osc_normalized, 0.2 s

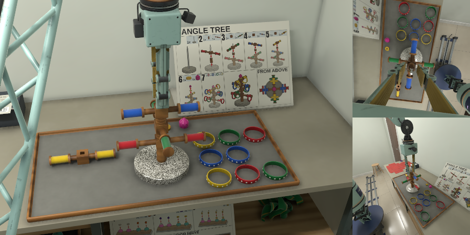R 712 -339 1055, 0 0 -100, -100 -1 0, 44. Camera -222 -197 1642, 80 -16 -57, -19 -98 1

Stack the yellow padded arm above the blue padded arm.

[-0.005, 0.003, 0.094, 0.000, 0.000, 0.000, 0.50]
